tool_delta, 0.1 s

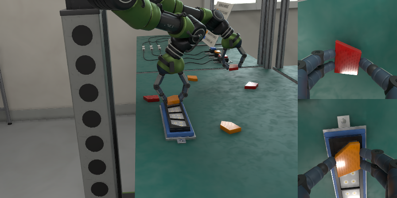R 65 364 1037, 3 100 3, 100 -3 3, 37, tips 0 -27 145, 12 28 146, -12 28 146. L 384 373 1477, 15 99 6, 95 -12 -29, 38, tips 0 27 145, 12 -27 147, -12 -27 147. Base. Camera 420, -2 34 94, 100 5 0

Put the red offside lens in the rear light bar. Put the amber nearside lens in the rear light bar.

R501500507500500500485t500509498i500492498m500492498 L500500500500500500485t500492498i500507498m500507498 B500500500
